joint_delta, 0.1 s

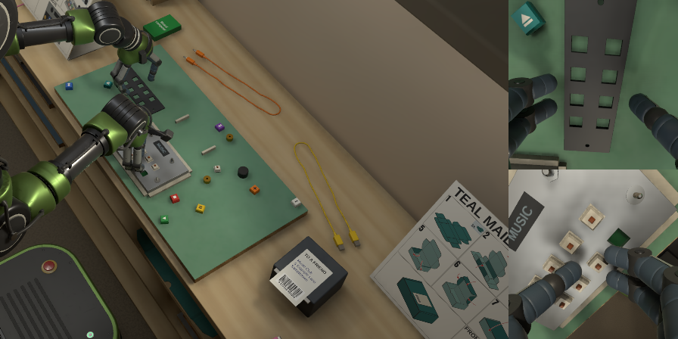R joints -22 -15 99 19 -48 150, 388 -65 57, 0 0 -100, -71 -70 0, 19, tips 0 -18 145, 12 18 146, -12 18 146. L joints -11 -1 85 -10 -45 -165, 513 151 55, 0 0 -100, 100 -1 0, 60, tips 0 39 145, 12 -38 146, -12 -38 147. Torso joints 804. Base. Camera -6 -851 1215, 42 42 -80, 80 -60 10

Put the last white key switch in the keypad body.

R500495534492472512499t500500500i500499500m500499500 L500500500500500500501t500500500i500500500m500499500 B500500500
